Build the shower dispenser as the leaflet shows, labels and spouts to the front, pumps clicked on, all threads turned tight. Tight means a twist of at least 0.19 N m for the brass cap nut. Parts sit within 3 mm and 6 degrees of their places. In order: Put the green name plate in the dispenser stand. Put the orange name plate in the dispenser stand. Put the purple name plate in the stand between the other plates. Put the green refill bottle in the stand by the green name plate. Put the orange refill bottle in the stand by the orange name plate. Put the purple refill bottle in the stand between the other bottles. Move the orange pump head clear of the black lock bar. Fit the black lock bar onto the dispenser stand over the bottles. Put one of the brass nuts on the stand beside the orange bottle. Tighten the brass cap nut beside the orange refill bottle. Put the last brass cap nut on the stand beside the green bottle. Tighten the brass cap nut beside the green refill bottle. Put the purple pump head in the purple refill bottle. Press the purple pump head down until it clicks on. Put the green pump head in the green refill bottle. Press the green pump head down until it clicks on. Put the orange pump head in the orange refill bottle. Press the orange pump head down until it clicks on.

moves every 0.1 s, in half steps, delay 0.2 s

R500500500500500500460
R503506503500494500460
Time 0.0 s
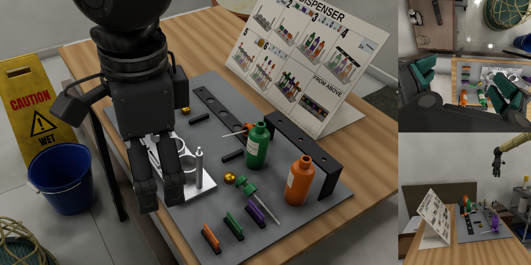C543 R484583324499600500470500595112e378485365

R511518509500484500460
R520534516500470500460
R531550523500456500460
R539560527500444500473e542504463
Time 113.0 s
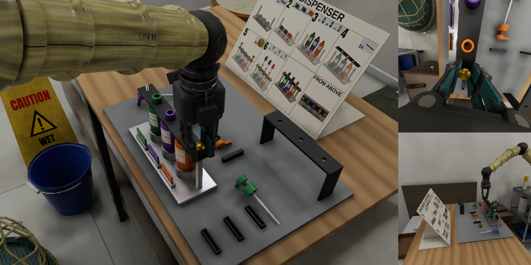C543 R499625375500600500594500535023e434519285

R500500500
R500486500
R500468500500500500513e493494492
R499448503500496500500e488490489
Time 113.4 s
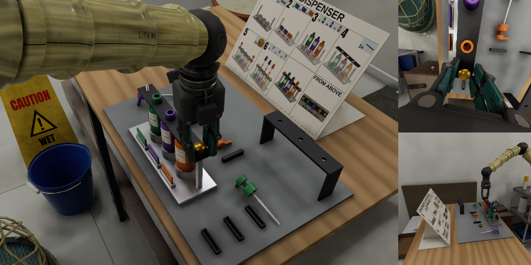C543 R499624375499600500594500534033e434519285

R498436507500492500500e485486492
R494450538500486500500e496488518
R486478578500484500500e511492553
R486502604500484500500e523498577
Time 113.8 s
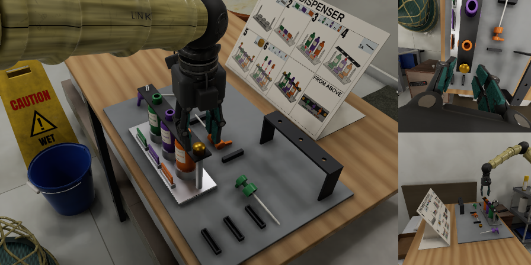C543 R499614375500600500593500537046e431517284

R485514608500486500500e526502584
R483520607500488500500e526506586
R483524607500488500500e526510586
R485526606500486500500e524514585
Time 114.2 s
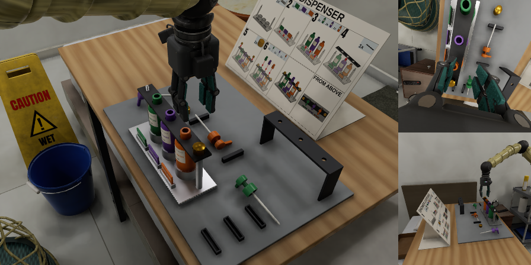C543 R496613395499600500588501547046e435516298

R485524608502486499500e522516585
R485528602502486499500e521520584
R485536600502484499500e521526584
R486554591502484499500e522534579
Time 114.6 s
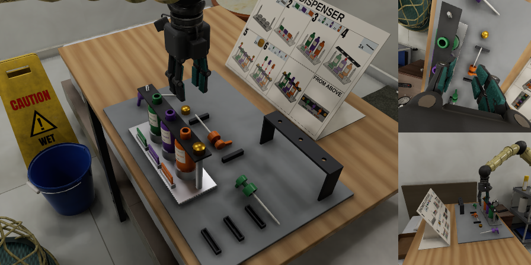C543 R492618418499600500583501555046e440518318

R490570577502484499500e525542570
R493582555500484500500e527546556
R495588537500484500500e526546542
R496576518502488499500e521538525
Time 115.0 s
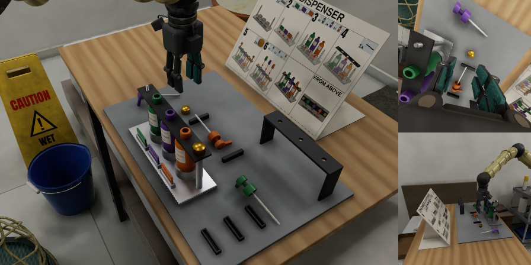C543 R489629437499600500576501565046e445526335

R498554507501492497500e514526510
R500526500e507512502
R500510500e502504499
Re499500498
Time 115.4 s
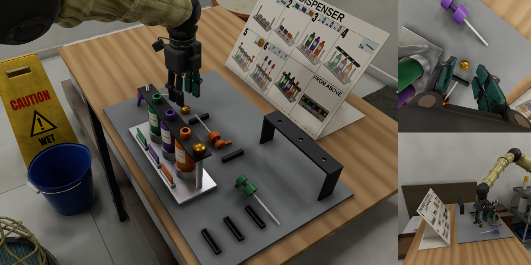C543 R489645442499600500570501572046e450534342

R499500498
hold
hold
R500512500
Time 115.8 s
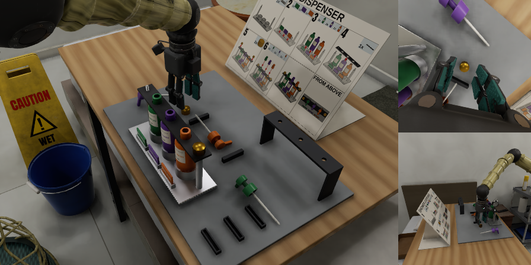C543 R489646442500600500570500572046e450534342

R502526499
R502536499
R500534500
R498526501
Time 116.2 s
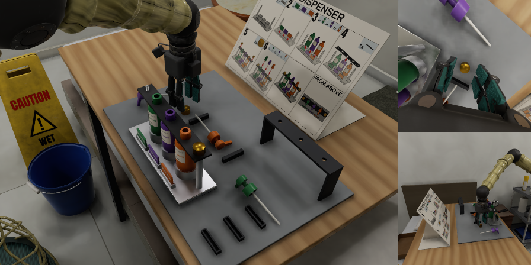C543 R489649442500600500570500572046e451535343

R498518501
R500510500
hold
hold
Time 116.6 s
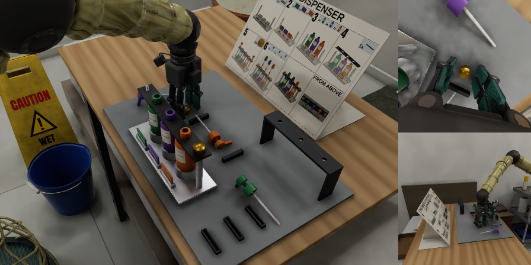C543 R489655442500600500570500572046e452538344

R500498500500498500460
R500500500501498502460
R500500500500500500460
R500500500500500500477
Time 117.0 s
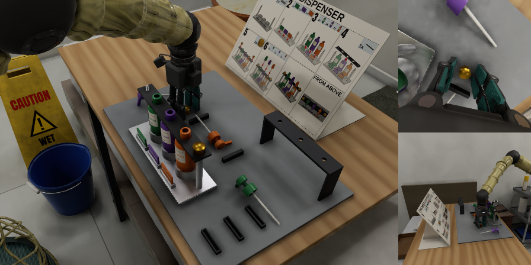C543 R489655442500600500569501572034e452538344

hold
hold
hold
hold
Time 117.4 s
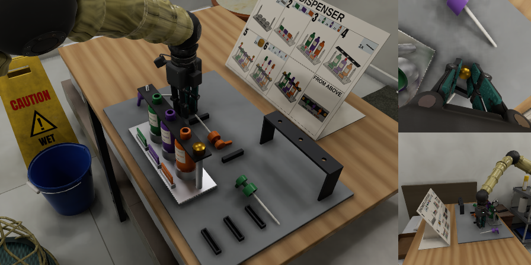C543 R489656442499600500569501573023e452538344

R498482501e499496492
R498464501500498500500e496488487
R498450501500488500500e495484485
R498446501500476500500e496486480
R500440500500468500500e495486478
